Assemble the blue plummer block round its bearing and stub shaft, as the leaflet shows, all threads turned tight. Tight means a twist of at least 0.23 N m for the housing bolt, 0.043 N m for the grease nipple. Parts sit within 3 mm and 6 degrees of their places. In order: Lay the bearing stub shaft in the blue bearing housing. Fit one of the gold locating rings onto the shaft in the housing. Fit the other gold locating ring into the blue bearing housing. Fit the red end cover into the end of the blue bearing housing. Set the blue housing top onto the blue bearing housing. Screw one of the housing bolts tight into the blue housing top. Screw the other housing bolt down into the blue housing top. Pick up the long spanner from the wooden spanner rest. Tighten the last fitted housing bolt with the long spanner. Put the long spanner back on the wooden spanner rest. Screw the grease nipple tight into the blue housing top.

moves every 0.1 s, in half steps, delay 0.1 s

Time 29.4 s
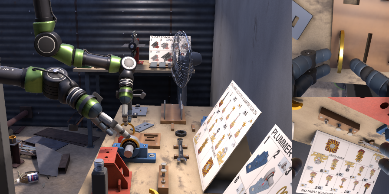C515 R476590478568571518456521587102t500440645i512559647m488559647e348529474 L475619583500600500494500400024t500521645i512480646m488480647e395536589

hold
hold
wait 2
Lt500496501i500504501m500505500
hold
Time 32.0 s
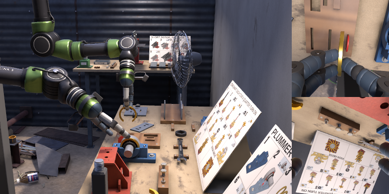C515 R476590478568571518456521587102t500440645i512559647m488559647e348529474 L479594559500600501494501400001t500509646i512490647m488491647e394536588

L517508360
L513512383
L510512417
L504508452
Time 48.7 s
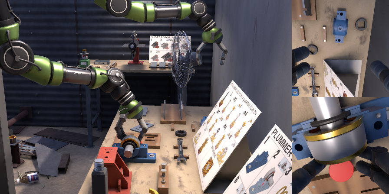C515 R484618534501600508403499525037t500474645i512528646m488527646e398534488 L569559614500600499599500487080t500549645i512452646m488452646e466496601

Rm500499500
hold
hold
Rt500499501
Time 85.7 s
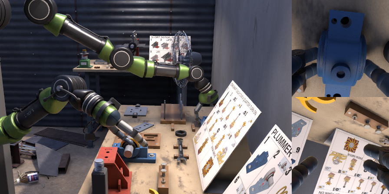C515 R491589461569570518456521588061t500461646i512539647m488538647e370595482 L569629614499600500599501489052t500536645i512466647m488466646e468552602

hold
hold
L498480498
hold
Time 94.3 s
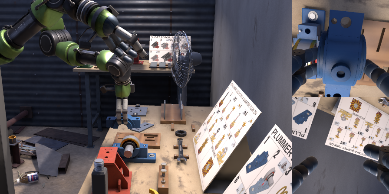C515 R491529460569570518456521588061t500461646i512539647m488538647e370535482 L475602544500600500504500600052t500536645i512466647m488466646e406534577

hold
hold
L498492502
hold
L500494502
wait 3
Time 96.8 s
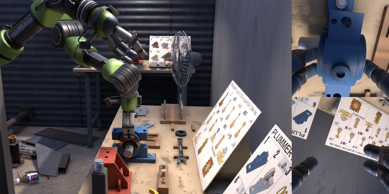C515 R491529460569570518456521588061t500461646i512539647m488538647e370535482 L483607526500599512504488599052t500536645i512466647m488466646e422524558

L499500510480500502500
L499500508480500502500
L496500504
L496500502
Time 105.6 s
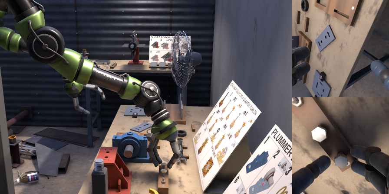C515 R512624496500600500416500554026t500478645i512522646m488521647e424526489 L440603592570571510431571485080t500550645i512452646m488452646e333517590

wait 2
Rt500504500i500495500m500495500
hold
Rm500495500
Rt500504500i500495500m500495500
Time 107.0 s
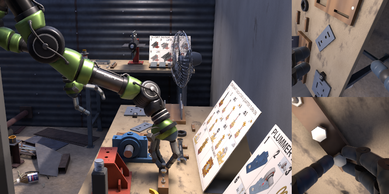C515 R512624496500600500416500554010t500483646i512511647m488509648e424526489 L440603592570571510431571485080t500550645i512452646m488452646e333517590

Rt500508497i500495498m500497497
Rt500507498m500496498
R498494500m500495498
R498488500
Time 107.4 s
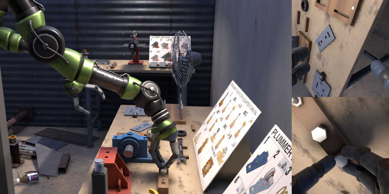C515 R512624496500600500416500554007t500486645i512510646m488509647e424526489 L440603592570571510431571485080t500550645i512452646m488452646e333517590

R498480500
R498470500i500495499m500494498
R500456500500498500500
R496442502500492500500t500506498
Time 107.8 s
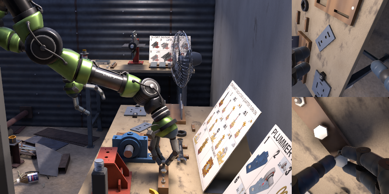C515 R512621496500600500416500554007t500486645i512510646m488509647e423527489 L440603592570571510431571485080t500550645i512452646m488452646e333517590

R491422515500478500500i500495498
R480402534500456500500
R465398561500438500500i500494498
R450408586500424500500t500507497m500494497
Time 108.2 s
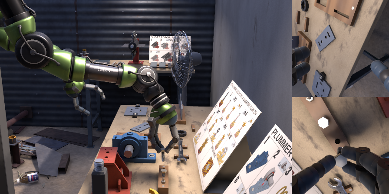C515 R511609499500600500410500543007t500486645i512510647m488509647e416530487 L440603592570571510431571485080t500550645i512452646m488452646e333517590

R440434605500420500500t500508497i500494497m500493497
R433460619500418500500
R437482615500424500500
R445494598502436502500
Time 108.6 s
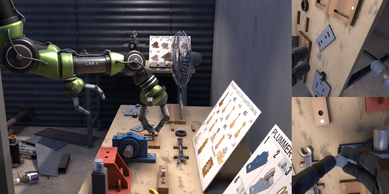C515 R502599515500600499400500502006t500486645i512510646m488509646e405533487 L440603592570570510431571485080t500550645i512452646m488452646e333517590

R461500571502454502500
hold
R487500519502488500500
hold
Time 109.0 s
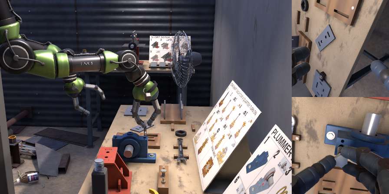C515 R496599526500600499402500478006t500486645i512510646m488509646e401534487 L440603593570571510431571485080t500550645i512452646m488452646e333517590

hold
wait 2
R498508496
R498516494
R498522494
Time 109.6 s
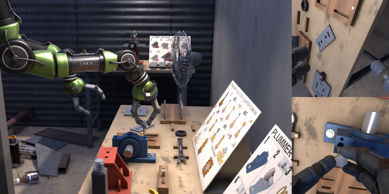C515 R496599526500600500403500477006t500486645i512510646m488509646e400534487 L440603592570571510431571485080t500550645i512452646m488452646e333517590

R498520496
hold
hold
R500502500
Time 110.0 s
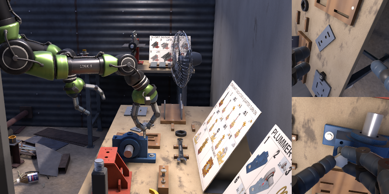C515 R496602526500600500403500477006t500486645i512510646m488509646e401534487 L440603592570571510431571485080t500550645i512452646m488452646e333517590

hold
hold
hold
R498516500t500509496i500492497m500492496
R498532502t500516493i500487495m500487494
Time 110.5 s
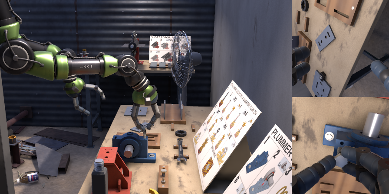C515 R496603526500600500403500477006t500486645i512510646m488509646e401534487 L440603592570571510431571485080t500550645i512452646m488452646e333517590

R498542502t500519491i500485493m500484492
R498540502500506500500i500485493
R498528500500534500500
R498516498500570500500t500517492i500484493
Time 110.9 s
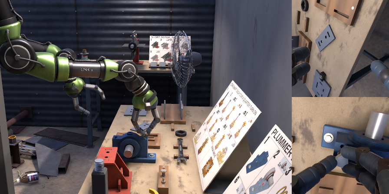C515 R496608526500600500403500478004t500488644i512509646m488508646e402533488 L440603592570571510431571485080t500550645i512452646m488452646e333517590

R498506498500604498500i500485493
R500500498498628498500
R500498498498644498500
R502496498498652498500
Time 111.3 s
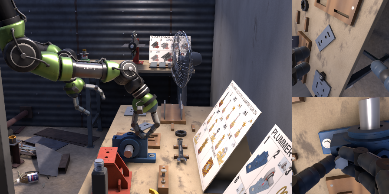C515 R496611526499600501402499521003t500487644i512506645m488507645e405532491 L440603593570571510431571485080t500550645i512452646m488452646e333517590

R500498498498656498500t500513494m500492497
R498496498498658498500i500493497
R498496500498658498500
R498494500498658500500i500492497m500492496
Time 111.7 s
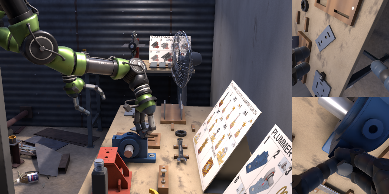C515 R496611526500600501448499586000t500494641i512501643m488500643e416528499 L440603592570571510431571485080t500550645i512452646m488452646e333517590

R498494502498658502500m500491496
R500494500500658502500
R498494500500658502500t500512494i500492496
R500494500500658502500
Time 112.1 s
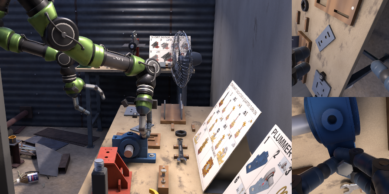C515 R496611525501600500529499596000t500494641i512501643m488500643e432518506 L440603592570570510431571485080t500550645i512452646m488452646e333517590

R498494500500658502500
R500494500502658502500
R500496500502658500500
R502496500504658500500
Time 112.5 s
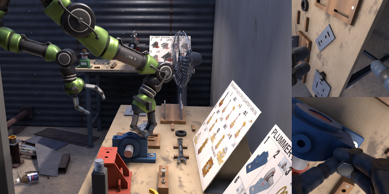C515 R495611526501600499590500543000t500494641i512500643m488500644e444509505 L440603593570570510431571485080t500550645i512452646m488452646e333517590

R504496500504658500500
R504496500504658500500
R504496500504660498500
R504498500504660498500
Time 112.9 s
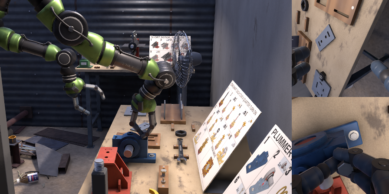C515 R495611526500600498593499463000t500494641i512500643m488500644e438516497 L440603593570571510431571485080t500550645i512452646m488452646e333517590

R504498498504660498500
R502498498504660498500t500513494
R502498496504660496500m500491495
R500498494504660496500
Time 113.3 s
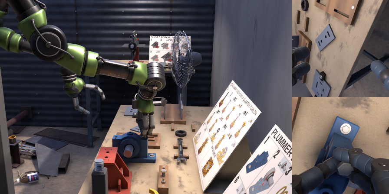C515 R496611527499600498535498406000t500494642i512499643m488500644e424526490 L440603593570571510431571484080t500550645i512452646m488452646e333517590

R500498494504656496500
R498498494504648496500
R498498494502634496500
R498498496502596496500
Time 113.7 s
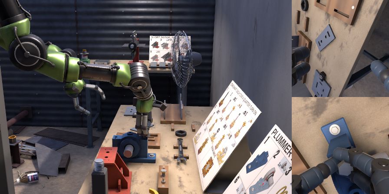C515 R496611526498600499454498411000t500494642i512500643m488500643e409532487 L440603593570571510431571485080t500550645i512452646m488452646e333517590

hold
R496498496502524496500
hold
hold
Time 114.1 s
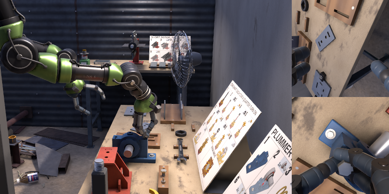C515 R497611526499600500422499437000t500494642i512500643m488499643e404533487 L440603593570571510431571485080t500550645i512452646m488452646e333517590

hold
R496500496m500492496
Rt500507497i500498499m500498499
Rt500497501i500508502m500508502
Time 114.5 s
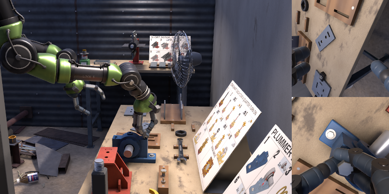C515 R496610526500600500422500438000t500494642i512500643m488499643e404533487 L440603593570571510431571485080t500550645i512452646m488452646e333517590

Rt500490503i500515503m500516503
Rt500489504i500516503m500516503
Rt500490503i500514502m500515502
Ri500510502m500511502
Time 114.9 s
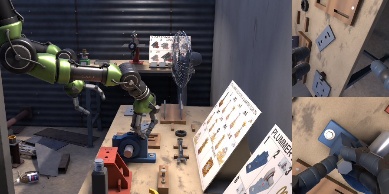C515 R496611526500600500422500438007t500487644i512511645m488511645e403533487 L440603592570571510431571485080t500550645i512452646m488452646e333517590

Rt500495502
R500500500t500499500i500501500m500504500
R500494500t500506498i500495499m500497499
R502486502t500512495i500491497m500492498
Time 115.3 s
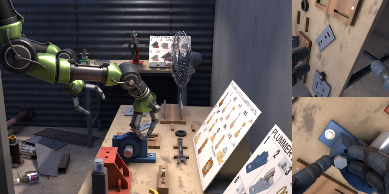C515 R496610526500600500422500438021t500481646i512519647m488517646e404533487 L440603593570571510431571485080t500550645i512452646m488452646e333517590

R502476502t500516493i500487495m500487496
R500470500i500490497m500490497
R498476498t500505499i500498500m500496499
R500484498t500496503i500504503m500501501
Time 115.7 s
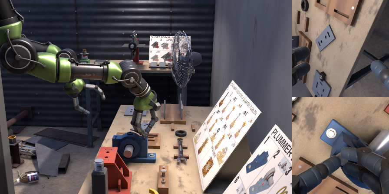C515 R496608526500600500422500438000t500493641i512508643m488510644e403533487 L440603593570571510431571485080t500550645i512452646m488452646e333517590

Rt500487505i500509503m500508503
Rt500489504i500507503
hold
hold
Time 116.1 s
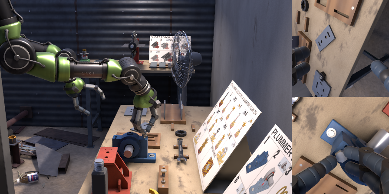C515 R497606526500600500422500438012t500485644i512514646m488514646e403533487 L440603592570571510431571485080t500550645i512452646m488452646e333517590

Ri500501500
R498498500
R498498500500480500500t500505500i500495500m500496500
R498498500500442500500
R498500500498406500500t500505500i500495500m500495500
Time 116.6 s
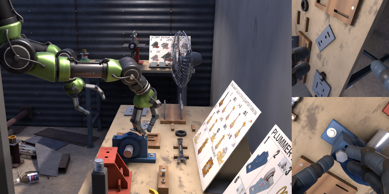C515 R497606526500600500423500437015t500484646i512515647m488515646e403533487 L440603592570571510431571485080t500550645i512452646m488452646e333517590

R500500500500374500500t500502499i500498499m500498499
R498498502500352500500t500508497i500493498m500494498
R498498502502340500500t500502499i500498499m500499499
R496496502504334502500t500506498i500495498m500496499
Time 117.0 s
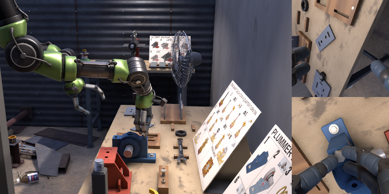C515 R496606526500600498469498405004t500489644i512510646m488510646e410532487 L440603592570570510431571485080t500550645i512452646m488452646e333517590

R496496500504332502500t500497502i500503501m500501502
R496496500502330504500
R496496498500330504500m500502501
R494496498498330504500i500501501
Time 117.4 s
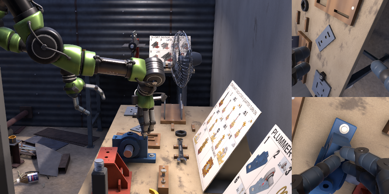C515 R496607526502600499554498416002t500491645i512509646m488509647e425525491 L440603592570571510431571485080t500550645i512452646m488452646e333517590

R494496496498332504500
R494496496498332504500
R496496494498330504500
R496496494496330502500
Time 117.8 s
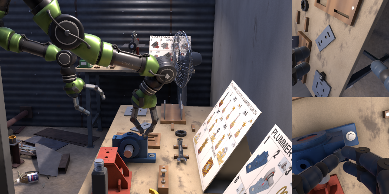C515 R496607526502600501599498489004t500489646i512510647m488510646e438516498 L440603593570571510431571485080t500550645i512452646m488452646e333517590

R498496494496330500500
R498498494496330500500
R500498494496330500500
R502498494496330498500
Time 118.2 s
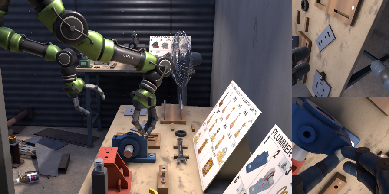C515 R496606526500600502570498571004t500489646i512510647m488510646e436515504 L440603593570571510431571485080t500550645i512452646m488452646e333517590

R502498494496330498500
R502498496496330496500
R502498496496330496500
R502498498498330496500
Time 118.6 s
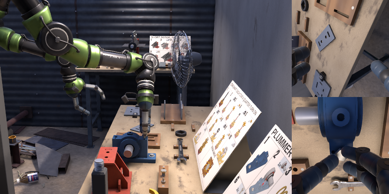C515 R496607526498600502489498599004t500489646i512510647m488510646e423524502 L440603593570571510431571485080t500550645i512452646m488452646e333517590

R504498498500330496500
R504496500500330494500
R504496500502340494500
R502496500501354492500
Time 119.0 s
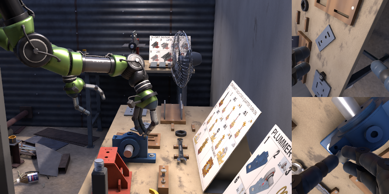C515 R496607526497600501415497553004t500489646i512510647m488510646e410531494 L440603593570571510431571485080t500550645i512452646m488452646e333517590

R504498500501378492500
R504506500501416492500
R504512500
R502514500
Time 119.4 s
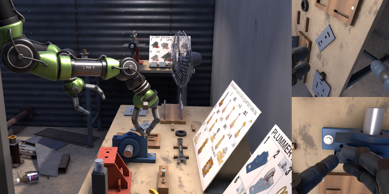C515 R497607526499600499401499486004t500489646i512510647m488510646e403533489 L440603592570571510431571485080t500550645i512452646m488452646e333517590

R500516498502504498500m500498500
R500510498500540500500
R500510496500576500500
R500510496500610500500
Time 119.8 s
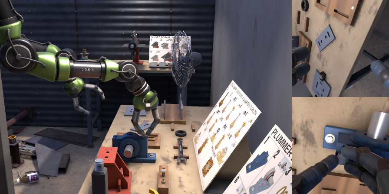C515 R497608526500600500401500483005t500489646i512510647m488512647e403533489 L440603592570570510431571485080t500550645i512452646m488452646e333517590

R500508496500636500500i500501500m500498500
R500508496500654498500m500497500
R500508496498666498500
R500508496496670498500
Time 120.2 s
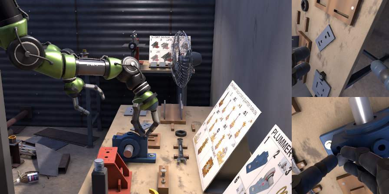C515 R496608526498600501410498544005t500488646i512509646m488511646e408531493 L440603592570570510431571485080t500550645i512452646m488452646e333517590

R500508496496672498500i500502501
R500508496494672498500
R500508496494672500500t500502499m500497500
R500508496496670502500
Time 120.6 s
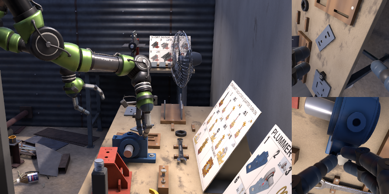C515 R496608526500600502478498598005t500488646i512509646m488511646e421525501 L439603592570570510431571485080t500550645i512452646m488452646e333517590

R498506496496670502500m500496500
R498502496498670502500t500504499
R496496498496670502500
R496494498498672502500t500505499i500498500
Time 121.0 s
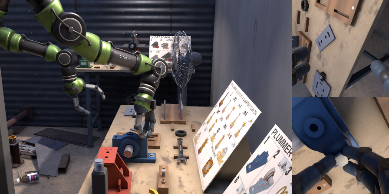C515 R496610526501600501563498578008t500486646i512512647m488510647e437514506 L440603593570571510431571485080t500550645i512452646m488452646e333517590

R498496498498672502500t500506499m500498499
R498496500500672502500t500507498i500497499
R500496500500670502500m500498498
R500496500502670502500t500508497
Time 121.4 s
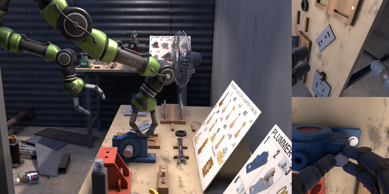C515 R496610526501600500600499500008t500486647i512512648m488509647e441513501 L440603593570571510431571485080t500550645i512452646m488452646e333517590

R502496500502670502500i500497498
R502496500502672500500t500509497i500496498
R504496500502672500500
R504498500502672498500
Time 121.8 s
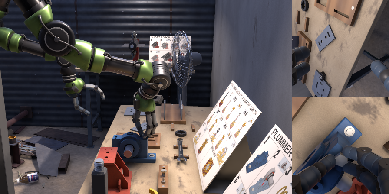C515 R496610527500600499563499422007t500486646i512511647m488510647e429523492 L440603593570571510431571485080t500550645i512452646m488452646e333517590

R504498498502672498500t500510496
R504498498502666498500i500496499
R506496496502656498500t500511496i500495499
R506496496502642496500
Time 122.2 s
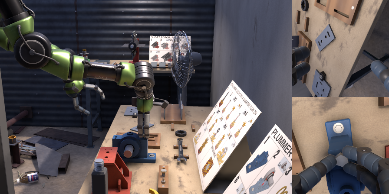C515 R496610527499600498478498402007t500487646i512511647m488510647e413530488 L440603593570570510431571485080t500550645i512452646m488452646e333517590

R504494498502606496500i500495498m500497498
R504490498502564494500t500511495i500495498
R502482496t500511495
R502476496t500511495
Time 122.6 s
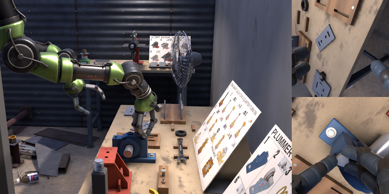C515 R497610527499600500425499434007t500488646i512511647m488512647e405533487 L440603593570571510431571485080t500550645i512452646m488452646e333517590

R500476496500504498500m500494498
hold
Rt500497501i500501500m500494498
Rt500493503i500502501m500499500
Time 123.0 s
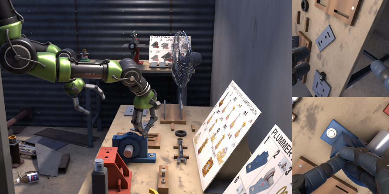C515 R497607526500600500422500437000t500497642i512507646m488509646e403533487 L440603592570570510431571485080t500550645i512452646m488452646e333517590

Rt500492504i500503501m500502501
hold
hold
Rt500499500
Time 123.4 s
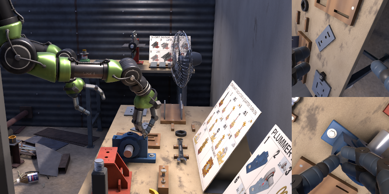C515 R497607526500600500422500438003t500490646i512510647m488509646e403533487 L440603592570571510431571485080t500550645i512452646m488452646e333517590

R498498500500486500500
R498500500500450500500
R498500500500414500500
R498500500500380500500
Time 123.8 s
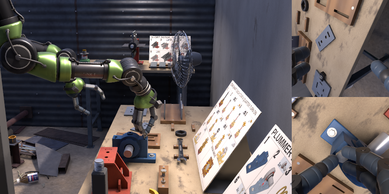C515 R497607526500600499430499428004t500489645i512510647m488509646e404533487 L440603592570570510431571485080t500550645i512452646m488452646e333517590

R498498502502356500500
R496498502502342500500
R496496502502334502500
R496496500502332502500
